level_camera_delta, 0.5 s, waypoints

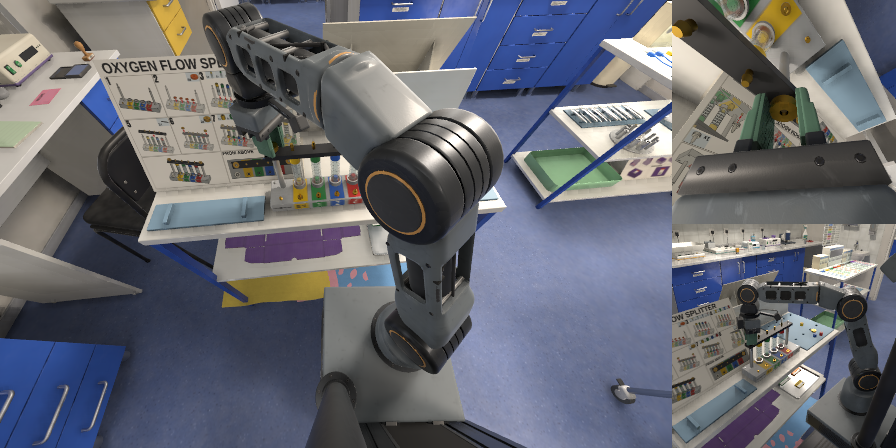R -142 329 400, 0 100 1, -43 0 -90, 26. Base. Camera 495, 0 86 52, 100 0 0

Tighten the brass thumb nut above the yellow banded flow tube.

R500500499500516500515 B500500500
